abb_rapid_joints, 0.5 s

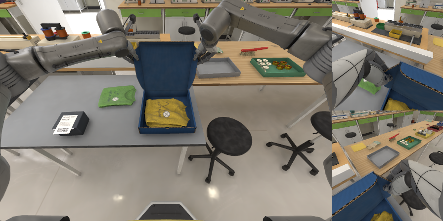R joints 84 51 -66 81 -120 79 -63, 780 -155 289, 33 42 -84, 55 -81 -19, 0, tips 18 45 134, 22 58 135, 6 59 135, -12 50 129. L joints 77 53 -67 100 55 -76 124, 784 157 288, 24 -48 -84, -70 -68 19, 0, tips 17 -43 134, 20 -56 135, 7 -57 134, -11 -56 130. Torso joints 727. Base. Head 0 49. Camera 136 0 622, 66 0 -75, 0 -100 0
T_ROB_R: MoveAbsJ [84.3,50.8,-65.9,80.5,-119.9,78.8,-62.8], vmax, fine, tool0;
T_ROB_R: g_MoveTo 0.0;
T_ROB_R: Set_thumb [17.6,44.8,133.9];
T_ROB_R: Set_index [22.4,58.2,135.0];
T_ROB_R: Set_middle [5.7,59.2,134.8];
T_ROB_R: Set_ring [-11.5,50.4,129.3];
T_ROB_L: MoveAbsJ [77.0,52.7,-67.2,100.0,54.8,-76.1,123.7], vmax, fine, tool0;
T_ROB_L: g_MoveTo 0.0;
T_ROB_L: Set_thumb [17.4,-43.0,133.6];
T_ROB_L: Set_index [19.7,-56.5,134.7];
T_ROB_L: Set_middle [6.7,-57.3,133.8];
T_ROB_L: Set_ring [-11.1,-55.5,130.4];
Set_torso [726.9];
Set_base [0.0,0.0,0.0];
Set_head [0.1,48.7];

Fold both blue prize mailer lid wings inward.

T_ROB_R: MoveAbsJ [84.1,51.2,-65.9,82.2,-120.4,79.3,-60.5], vmax, fine, tool0;
T_ROB_R: Set_thumb [17.6,74.8,118.9];
T_ROB_R: Set_index [21.1,39.4,125.9];
T_ROB_R: Set_middle [5.5,49.6,130.1];
T_ROB_R: Set_ring [-11.5,50.2,129.3];
T_ROB_L: MoveAbsJ [76.6,53.0,-67.0,101.7,53.7,-77.2,126.5], vmax, fine, tool0;
T_ROB_L: Set_thumb [18.3,-73.0,118.6];
T_ROB_L: Set_index [21.3,-38.7,126.5];
T_ROB_L: Set_middle [6.1,-50.0,130.1];
T_ROB_L: Set_ring [-10.9,-53.4,129.7];
Set_base [-0.2,0.0,0.0];
